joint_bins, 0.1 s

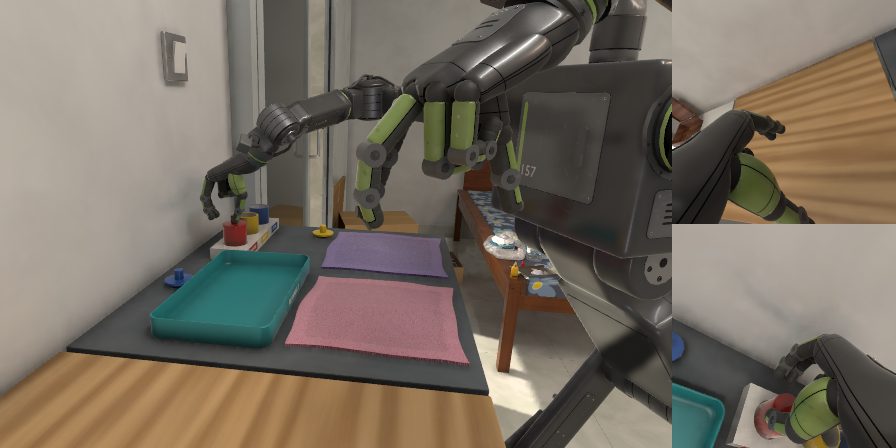R joints 99 63 -107 100 -130 71 -100, 549 -397 97, 5 -6 -100, 83 -55 8, 35, tips 14 21 124, 24 72 125, 6 71 125, -10 41 61, -22 39 56. L joints 86 62 -51 125 76 -101 55, 422 253 268, 0 0 -100, -100 0 0, 96, tips 15 12 123, 24 -105 124, 6 -106 125, -10 -40 66, -21 -39 60. Torso joints 396. Base. Camera 596 548 346, -28 -92 -28, -96 29 2

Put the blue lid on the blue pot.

125 113 130 117 132 138 142 91 128 128 128 128 128 128 128 128 128 128 128 129 128 128 129 128 128 128 128 128 128 128 255 128 128 128 128 128 128 128 128 128 128 128 128 128 128 128 128 128 128 128
